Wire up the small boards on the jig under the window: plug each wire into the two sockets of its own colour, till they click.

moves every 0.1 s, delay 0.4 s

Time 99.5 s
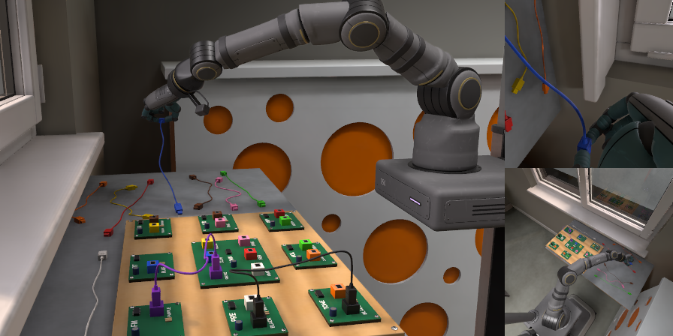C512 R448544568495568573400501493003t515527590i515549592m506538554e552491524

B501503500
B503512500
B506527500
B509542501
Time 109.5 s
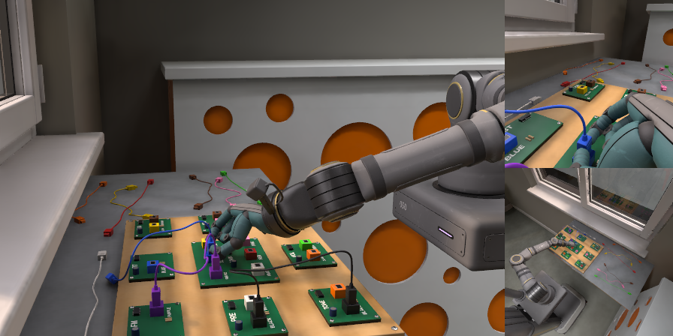C512 R485575443430571490473487596003t516528590i515549591m506538553e599521434

R499504500500500500500t500510496i502489495
R500499499t499500500i500499500
R500497499t500499500i500501500
Rt499498500i499502500
Rt499497500i499502500
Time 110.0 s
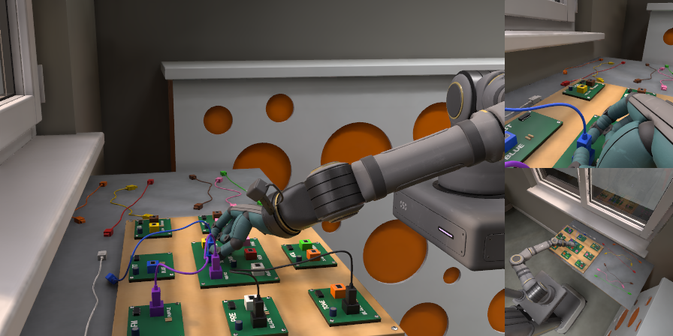C512 R485575443430571490473487596003t517528589i515549591m506538553e599521434

R500498500
R502495501t500499500i500501499
R506491501
R511484502
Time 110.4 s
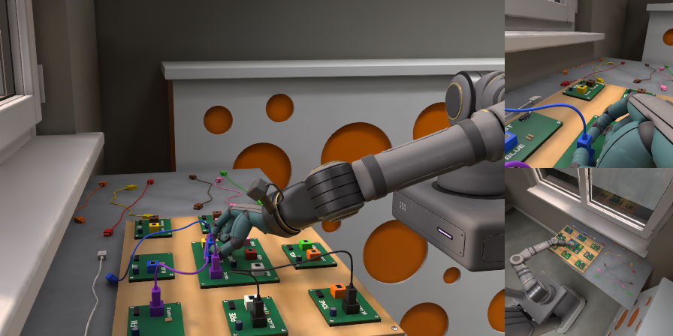C512 R485575443431571490473487596006t517526589i515551592m506538553e600520434

R514479503
R514477503i500501500m500500501
R513479503t499500501m500499504
R509485502t498500501m500500505
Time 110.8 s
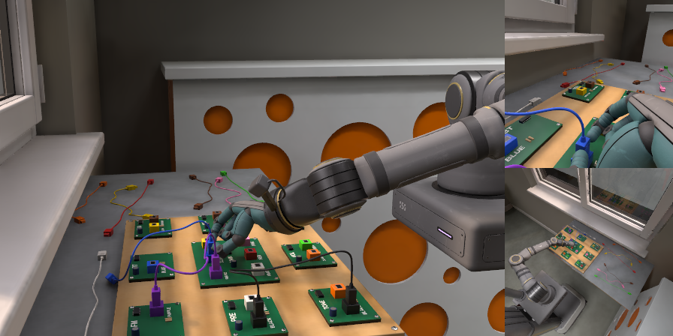C512 R486573443430571490473487596008t517525589i515553591m506538553e601520434

Rm500500505
Rm500500505
hold
R499499501m499499503
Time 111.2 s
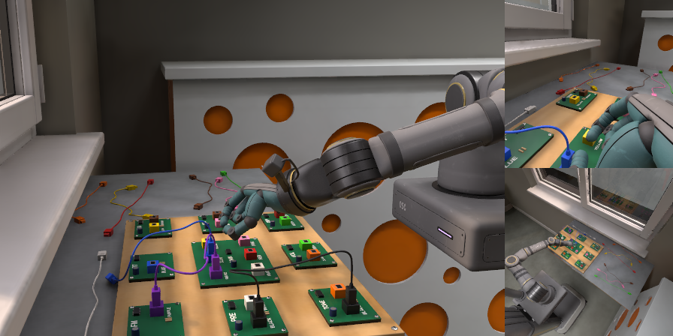C512 R490566444430571490473487596008t516525590i515554591m506537555e605515435

hold
Ri500500501
Rt500497503i499504505m500500501
Rt500488511i498514512
Rt500477514i498527512
Rt499471509i499527507
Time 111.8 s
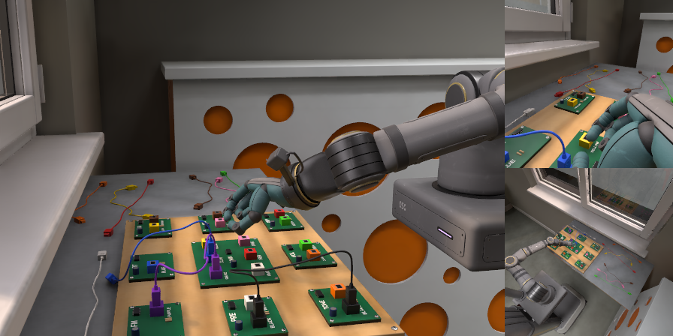C512 R491565444430571490473487596008t515525590i515554591m505536562e607514435

Rt498477502i500520500
Rt498487499
Rt499493499
hold
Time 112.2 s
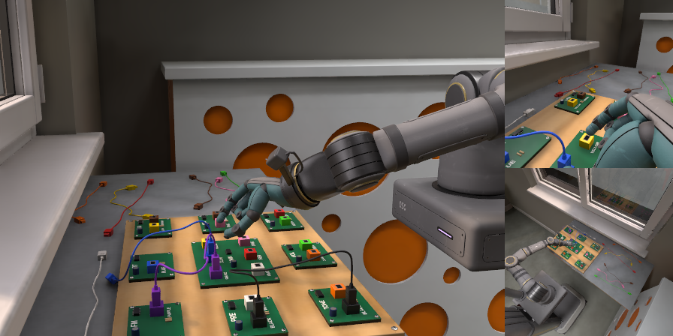C512 R491565444430571490473487596035t515509603i512575605m505536562e607514435

Rt500499500
hold
R500499501t500503501i500497501
R500492501t500508501i500492501
R500483501500499500500t500512501i500488501
R499474501504494498500t499512501i500490500
R499469501508488497500t499511500
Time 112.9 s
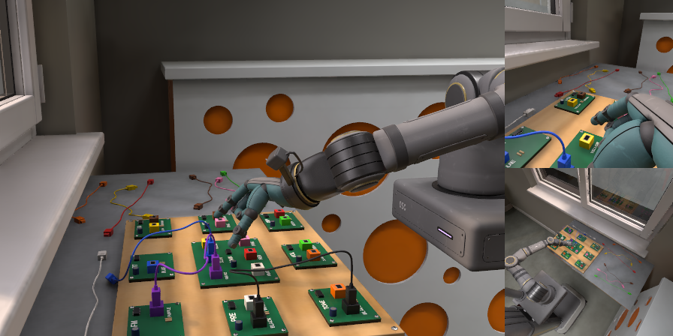C512 R491565444430571490473487596060t513489603i513587604m505536562e607514435

R498469502511483495500t500511500i500494499
R498471501513481495500t500510500i500491500
R498473501514480494500t500510500i500490500
R497475500514479494500t500509500i500489500
